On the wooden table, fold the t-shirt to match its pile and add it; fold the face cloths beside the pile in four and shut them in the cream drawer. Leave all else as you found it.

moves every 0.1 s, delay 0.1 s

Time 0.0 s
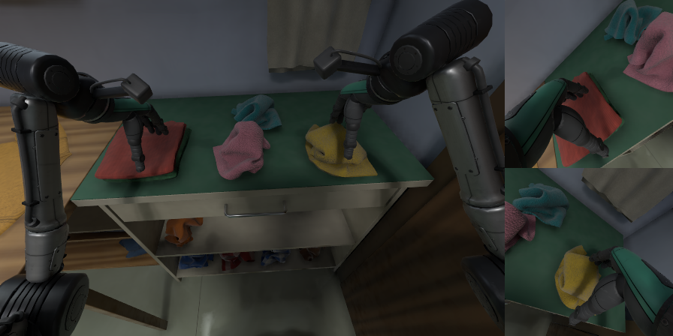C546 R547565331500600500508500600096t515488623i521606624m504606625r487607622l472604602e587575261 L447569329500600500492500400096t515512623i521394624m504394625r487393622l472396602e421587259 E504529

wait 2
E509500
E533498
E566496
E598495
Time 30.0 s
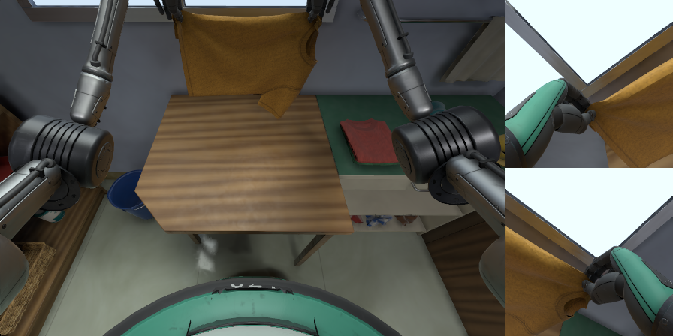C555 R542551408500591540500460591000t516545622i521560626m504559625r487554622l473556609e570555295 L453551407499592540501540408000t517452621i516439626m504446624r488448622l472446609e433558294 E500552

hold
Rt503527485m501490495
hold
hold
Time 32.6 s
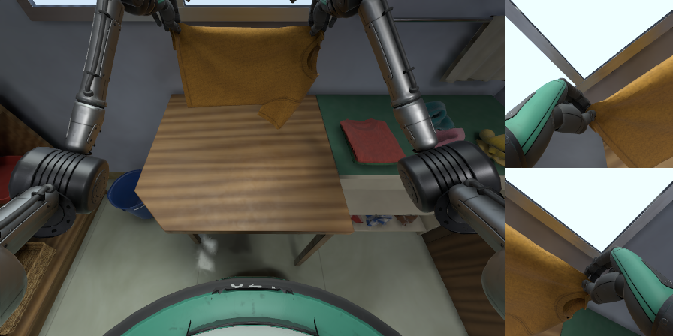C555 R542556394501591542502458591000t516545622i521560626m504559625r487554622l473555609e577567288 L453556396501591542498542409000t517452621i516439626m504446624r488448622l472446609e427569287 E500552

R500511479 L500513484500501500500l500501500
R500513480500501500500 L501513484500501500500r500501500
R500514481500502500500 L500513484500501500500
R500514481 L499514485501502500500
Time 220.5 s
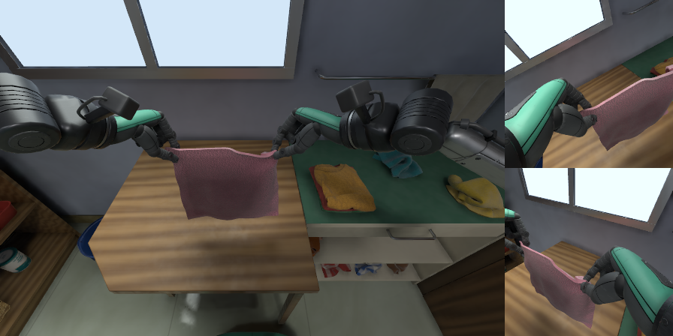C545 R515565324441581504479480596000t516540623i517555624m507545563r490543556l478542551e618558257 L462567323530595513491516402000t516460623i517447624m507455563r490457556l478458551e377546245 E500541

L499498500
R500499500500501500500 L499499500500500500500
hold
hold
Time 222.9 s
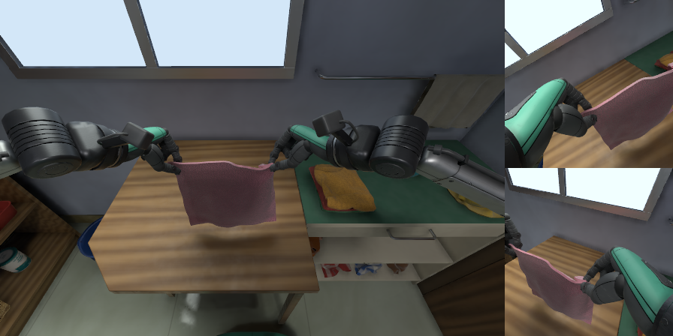C545 R514574324444582506485482597000t516540623i517555624m507545563r490543556l478542551e617561257 L461578324527595514491517402000t516460623i517447624m507455563r490457556l478458551e377547243 E500541

R500518512498500499500 L500518512498500500500
R500518516498500499500 L500518515498500500500
R500516517499500498500 L500517517498500500500
R500515516499501498500 L500516516498500500500
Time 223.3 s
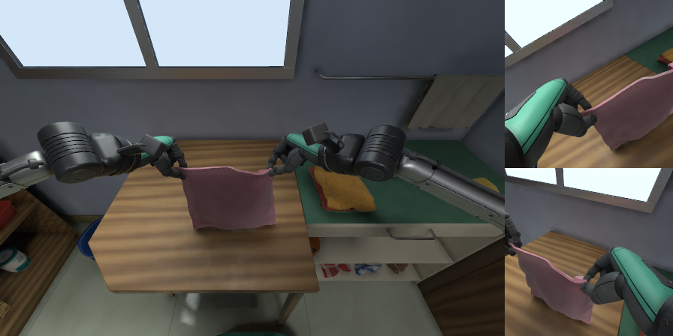C545 R514582329445584504485486598000t516540623i517555624m507545563r490543556l478542551e615565259 L461586329527596512492515401000t516459623i517447624m507455563r490457556l478458551e379552246 E500541

R500514516498501499500 L500514516
R500514517498501499500 L499513517499499500500
R500513517498502499500 L499513518498499500500
R500513518499502498500 L500513518498500500500
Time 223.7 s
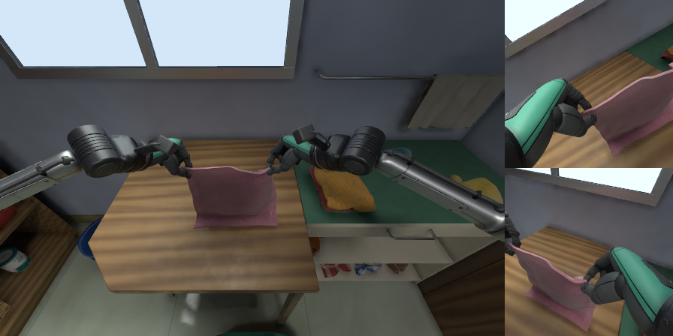C545 R514589336447585502486489598000t516540623i517555624m507545563r490543556l478542551e611568262 L461593336527596509492512401000t516459623i517447624m507455563r490457556l478458551e382558250 E500541

R500513519499501498500 L500513518498500500500
R500512519498501499500 L499512518498500500500
R500512518498501499500 L499512518
R500513517499501498500 L500513518499500501500i506530482
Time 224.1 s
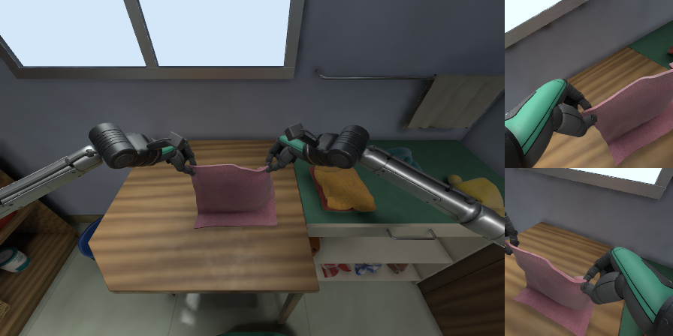C545 R514595344449586501488492599000t516540623i517555624m507545563r490543556l478542551e607570266 L461598344527596506492508401000t516459623i517447624m507455563r490457556l478458551e386562255 E500541

R500514517499502499500e492501509 L500514518
R501514517499501499500 L500514517499499500500
R501514517499501498500 L499514517499499500500
R500513516 L499514516499500500500e508503510
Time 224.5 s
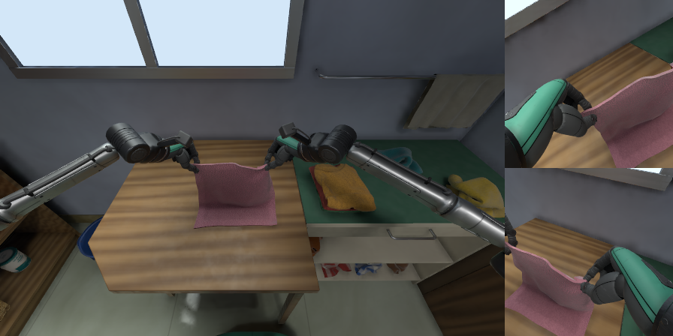C545 R514600351450587500489494599000t516540623i517555624m507545563r490543556l478542551e603571270 L461604351526596504492507401000t516459623i517447624m507455563r490457556l478458551e391566260 E500541

R500513516500501499500 L499515516
R500514516499501499500 L500514516500500500500
R500514517 L500515516499500500500
R500514516500501499500 L499514516
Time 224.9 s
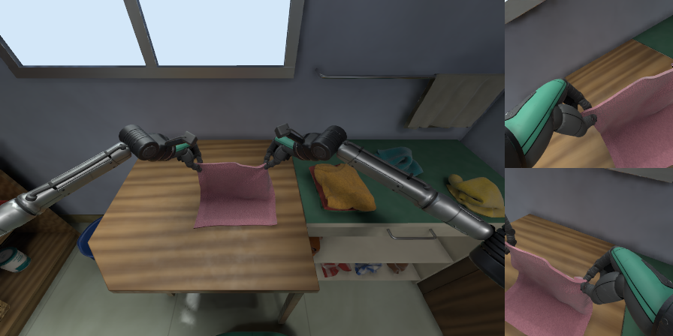C545 R514607359452588499490496599000t516540623i517555624m507545563r490543556l478542551e598572273 L461611359526596502492505400000t516459623i517447624m507455563r490457556l478458551e395568264 E500541

R500511512500501499500 L499512513
R501508508 L500508508500499500500
R501504504500500499500 L500504504
hold
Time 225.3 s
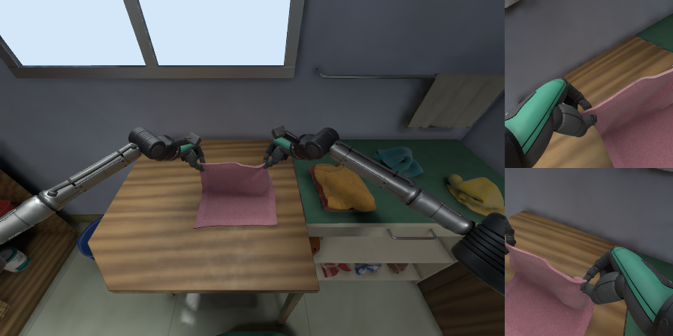C545 R514612364452588499490496599000t516540623i517555624m507545563r490543556l478542551e594573275 L461616364527596501492503400000t516459623i517447624m507455563r490457556l478458551e399570267 E500541

R500499500
hold
hold
hold
R500500495502500500500 L499500494502500500500
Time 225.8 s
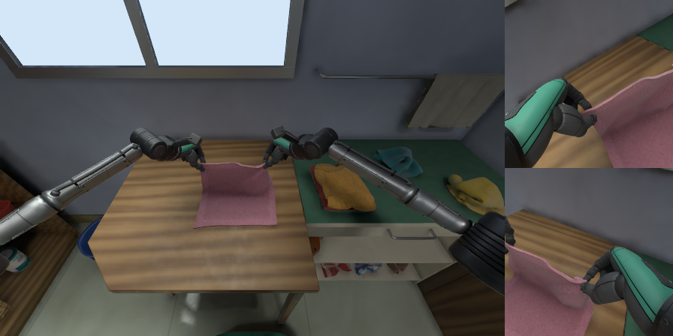C545 R514612365453588499490496599000t516540623i517555624m507545563r490543556l478542551e594573276 L461616365526596502492504400000t516459623i517447624m507455563r490457556l478458551e399570268 E500541

R500500489504500500500 L498500489504500500500
R499501484506501500500 L498500484505500500500
R498502481507501500500 L499501481506500500500
R499504480507500500500 L499503480507500500500
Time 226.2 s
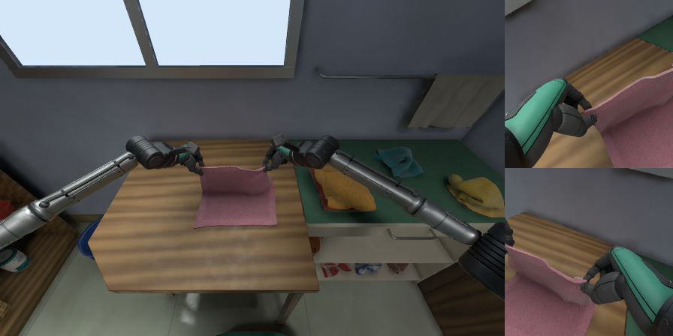C545 R513613360453588505491490599000t516540623i517555624m507545563r490543556l478542551e596575272 L460617360526596507492510401000t516459623i517447624m507455563r490457556l478458551e396571264 E500541

R499504481507500500500 L499504481508500500500
R499506482507500500500 L499505482508500499500
R500507483507500500500 L499506482507500499500
R500509483507500500500 L499508483507499499500
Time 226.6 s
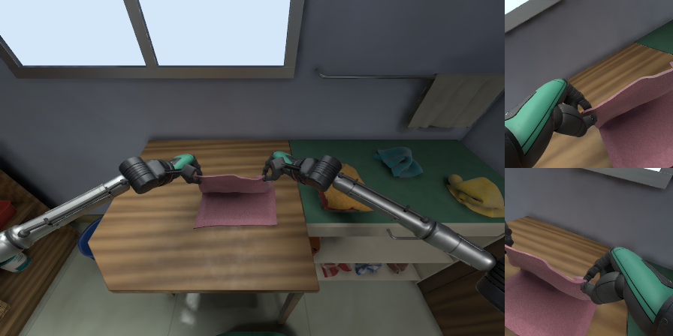C545 R513615352453587515491479597000t516540623i517555624m507545563r490543556l478542551e600579265 L460619352527595519493521403000t516459623i517448624m507455563r490457556l478458551e391571255 E500541

R499511482507500500500 L499510483507499500500
R499512483508500500500 L500510484507499500500
R500513484508500500500 L500511485507499499500
R500515485507500501500e500511479 L499512485508499499500
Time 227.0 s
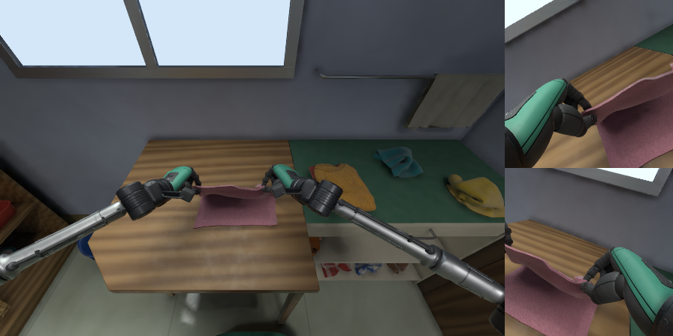C545 R512620345453585524491468594000t516540623i517555624m507545563r490543556l478542551e602584256 L460622345527592529494531405000t516459623i517448624m507455563r490457556l478458551e389574246 E500541

R500515486507501501500e498511478 L500513485507499500500
R500514486507501500500 L500513487507499500500
R500514487507500500500 L500513488507498501500
R500515488507500500500 L500514488507498501500
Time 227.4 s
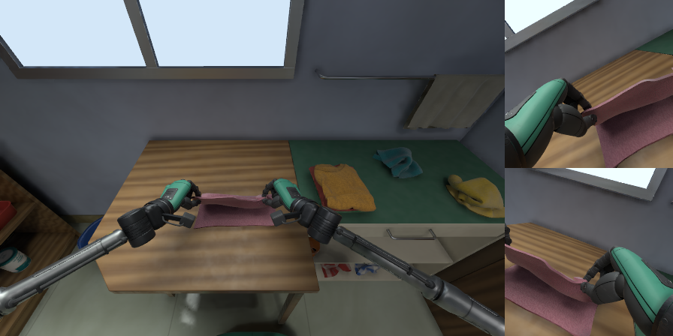C545 R512626340453582533492458590000t516540623i517555624m507545563r490543556l478542551e601589247 L460628340527588539496541409000t516460623i517448624m507455563r490457556l478458551e390579237 E500541

R501516489507501500500 L501514489507498501500e511516479
R500516489507501500500 L500515489507497501500e513517479
R500517490507501500500 L500515490507497501500
R500517491507500501500i506469482 L501516490507498502500
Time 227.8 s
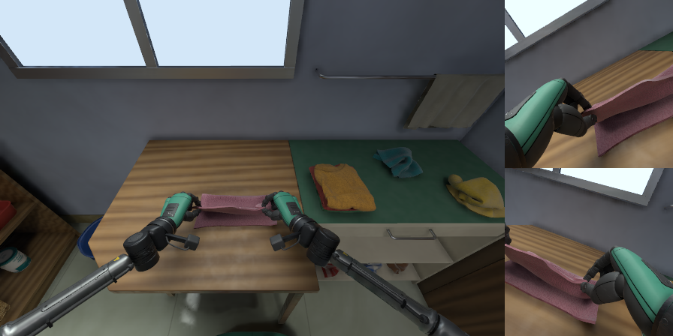C545 R512633335453578542492449586000t516540623i517555624m507545563r490543556l478542551e597595235 L460634335524584548498550414000t516460623i517448624m507455563r490457556l478458551e394585228 E500541

R500516491507500500500 L500515491507498502500
R500514493505501500500 L500513493505498501500
R501511495503501500500 L500510495504498501500
R501506498502500500500 L500505497
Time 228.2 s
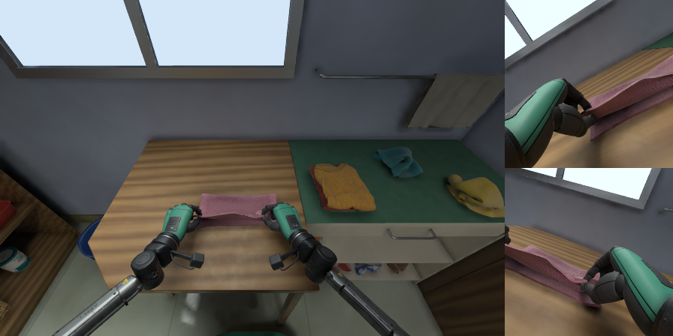C545 R512639332453574548492442581000t516540623i517555624m507545563r490543556l478542551e587601223 L460640332521580556500557418000t516460623i517448624m507455563r490457556l478458551e402592219 E500541

L500502499
hold
hold
R500499500i506469483 L500498500i506529483
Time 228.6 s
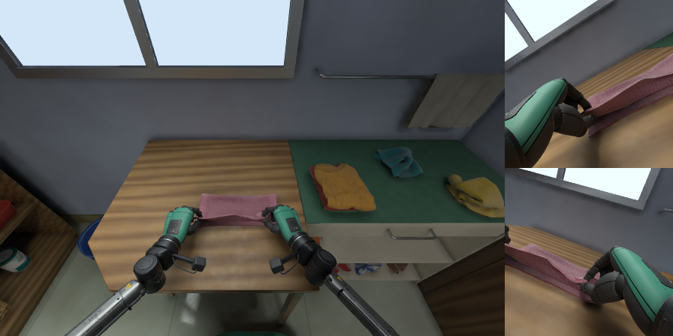C545 R512640332453573549492441580000t516540623i517555624m507545563r490543556l478542551e584602221 L460641332520579557500558419000t516460623i517448624m507455563r490457556l478458551e405594216 E500541

R500498500t502523489i504478489m500500502r500499502l500499501 Lt503478490i504520490m500500502r500501502l500501501
Rt500504497i501495497m499500504r500498506l501498505 Lt500497498i500502498m500501504r500501504l501503503
Rt499490501i499508501m499500507l501497506 L500499500t499510501i498489501m500501509r500504507l501502507
Rt498488501i498510501m500499505l500499507 Lt499512501i498487501m500501506r500502508
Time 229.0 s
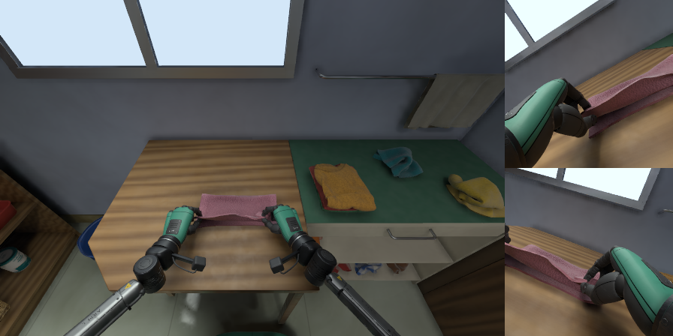C545 R512640332453573549492441580000t516539623i517556624m506544566r490541560l479540554e584602221 L460640332520579557500558419000t515461623i516446624m507456566r490458559l478460553e405594216 E500541

Rt498487501i498511501m500500503r500500502 Lt500513501i499487501m500500503l500500504
Rt499494501i499505501m500500502r500500502 Lt500506501i499494501m500500502l500500502
Rt500499500i500501500m500500502r500500502 Lt500501500i500499500
Rm500500502r500500502 Li500501500r500500501l500500501
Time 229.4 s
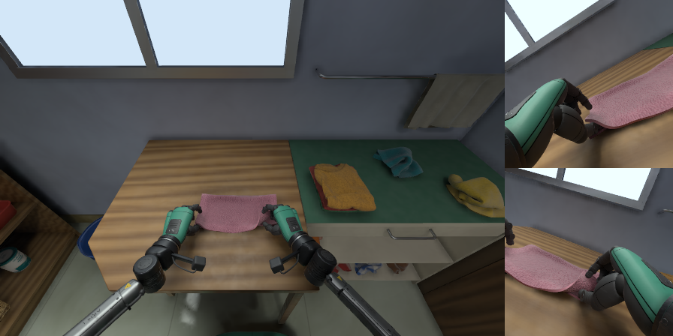C545 R512640332453573549492441580013t514527624i515566626m506544571r490541563l478539559e584602221 L460640332520579557500559419014t515473624i515433625m507456572r490460566l479461559e405594216 E500541

Rm500500502r500500502 Lt500499500m499500502
Rm500500502r500500502
R501499496498501499500 L499500496498500499500m500500502
R504500491495502498500m500500502 L499500490495500499500
R508500485493502496500t500499500i500501500 L498499483493500500500t500501500i500499500m500500501
R513498479491501494500 L496498477491500500500
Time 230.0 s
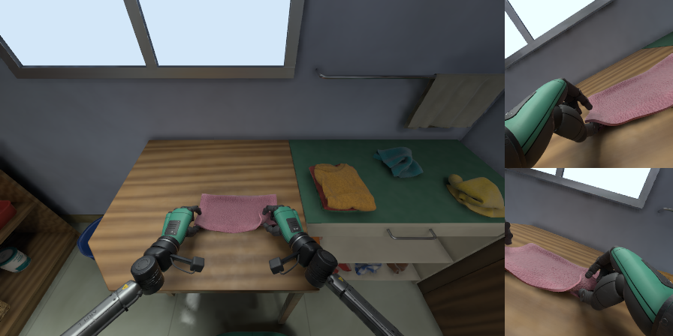C545 R513640330455576547493444583011t515528624i515566625m507544574r490541566l478539559e587601221 L460640330521581555501556417012t515472624i515434625m506457574r490460566l478461559e403592216 E500541

R515496479491499493500t500498500i500502500 L495496477491501500500t500502500
R514493484493496492500 L494493482492502500500
R512488492494493492500t501497500i500502500 L491490489493504501500t500502500i499498500
R511483498495490492500 L488486495494507503500
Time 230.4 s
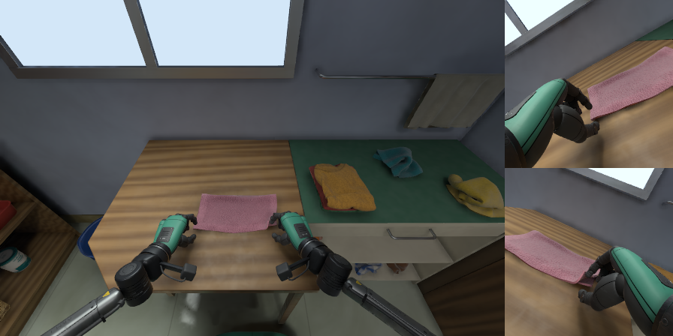C545 R519639322461584539488454588013t515527624i515567625m507544575r490541566l478539559e602592225 L458639321521587545500546411014t515473624i515433625m506457574r490460566l478461559e393583216 E500541

R510479501495488492500t500497500i499503500 L485482499495509503500t501503500i500497500
R509477502495487492500i500502500 L483479500495509503500t500502500i500498500
R507475502495487492500t500498500i500503500 L481478500495509503500t500503500i500497500
R504475502495487491500 L481478500494509503500
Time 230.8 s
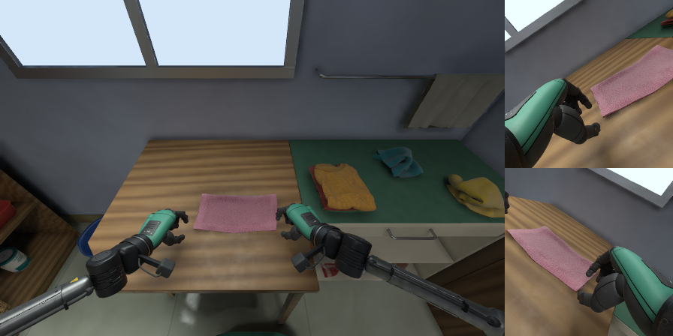C545 R524630321468591526468464587018t515523624i515570625m507544575r490541566l478539559e614578237 L451632318522591534487538408018t515476624i515430625m506456574r490460566l478461559e381568222 E500541

R502477503496487492500t500498500i500502500 L481479501495509504500t500502500i500498500
R501479504498487493500 L481481502496508505500
R500481507498487493500i500501500 L482483504496507505500t500501500i500499500
R499482510498487494500 L481483506496507505500
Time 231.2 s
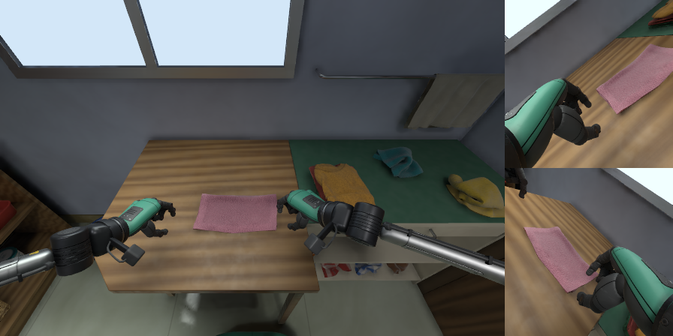C545 R525622321475595516450473582021t515522624i515572625m507544575r490541566l478539559e619566247 L444624318520594526475531408021t515478624i515428625m506456574r490460566l478461559e374547229 E500541

R499483514499488494500t500499500i500501500e498484521 L480483509496507506500t500501500i500499500
R499483517499488494500 L480484511496507506500
R499484519499488493500t500498500i500501500 L479484513497507506500t500502500i499499500
R498485521499487493500 L479485515497507506500
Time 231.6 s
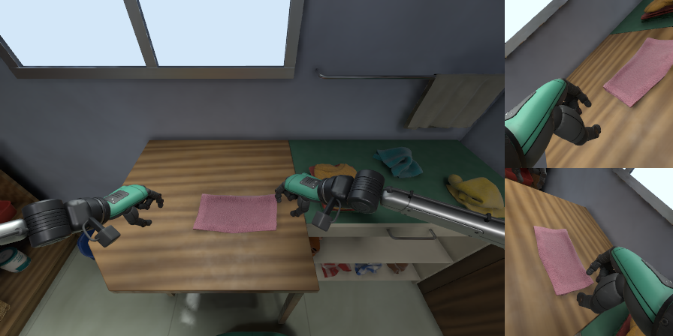C545 R525614327483598510432481570022t515521624i515573625m507544575r490541566l478539559e618560257 L434617322514597518462522410023t515479624i515427625m506456574r490460566l478461559e373536231 E500541

R498487520499489494500i500501500 L482486514497506505500i500499500
R499490516499492496500 L486489510497505503500
R500494510499495498500 L491493506498503502500
R500497504500497499500 L496497503
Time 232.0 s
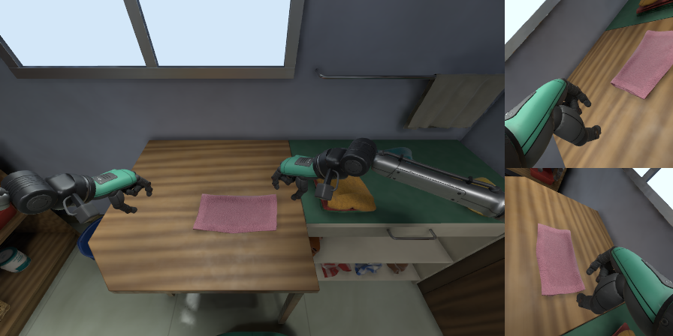C545 R525608335491599506420489559024t515519624i515574625m507544575r490541566l478539559e614558265 L426611327508599513453515413024t515481624i515426625m506456574r490460566l478461559e374534232 E500541

R500499500
hold
hold
Rt500499500i500502500
Rt500492501i500510501m499501511r500500503l501499501
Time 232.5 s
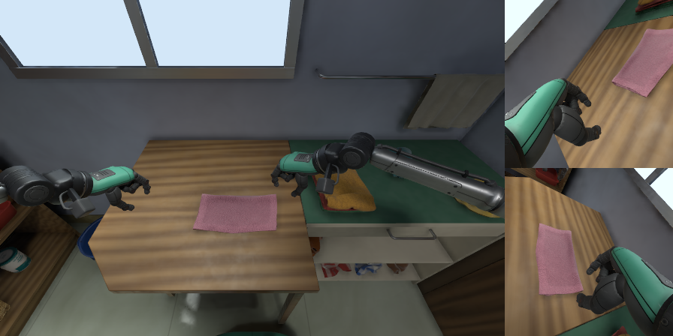C545 R525608336491599506418489556024t515519624i515574625m507544575r490541566l478539559e613558266 L425610328507599512452514414025t515481624i515426625m506456574r490460566l478461559e374536232 E500541

Rt500481501i503517501m498509531r499501525l502497513
Rt500475500i505525499m498537547r496526551l499509538
Rt500477498i505521498m498559538r496552551l494540547
Rt500485497m499553518r498563529l492567528
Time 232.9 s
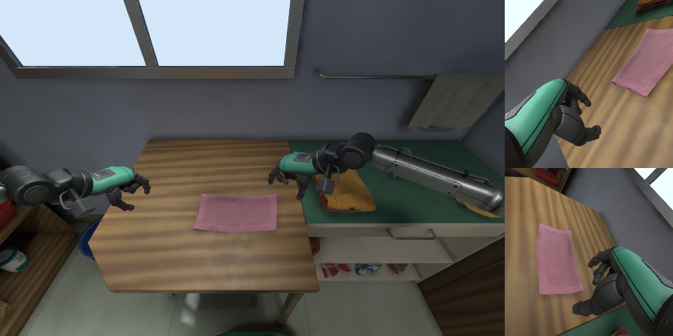C545 R525608336491599506418489557067t515498625i519596626m504564617r488550606l479539587e613558266 L425610328507599512452514414025t515481624i515426625m506456574r490460566l478461559e374536232 E500541

Ri501506498l495552507
Ri501502499r501520498l499527495
Ri500501500r501507499l500509496
hold
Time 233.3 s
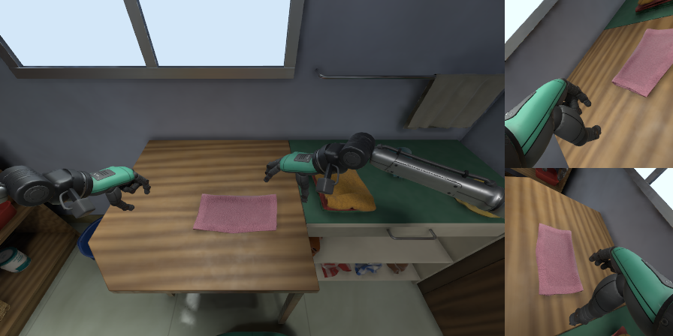C545 R525608336491599506418489557096t515488623i521606624m504606625r487605622l472600605e613558266 L425610328507599512452514414025t515481624i515426625m506456574r490460566l478461559e374536232 E500541

hold
R493501501500498500500t500510502i500491502m500495501r500496500l500496502
R485502501500496499500t500516502i500488501m500489500r500490500l500490505
R478503502499494499500t500517501i500487500m500488500r500489500l500490505
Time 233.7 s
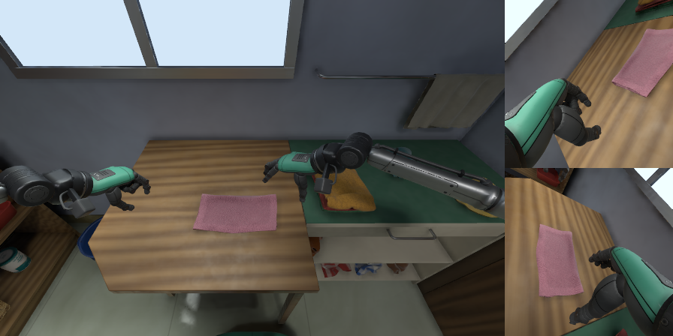C545 R523608336491599506417489555094t515492624i521601626m504603625r488604622l473600605e613558267 L425610328507599512452514414025t515481624i515426625m506456574r490460566l478461559e373536232 E500541

R474504502499492499500t500513500i500490500m500488500r500489500l500489503
R472506503500492499500t500511500i500489500m500488500r500489500l500489502
R473507503500492499500t500513500i500487500m500488500r500489500l500489501
R473507502500492499500t500514500i500489500m500488500r500489500l500488500
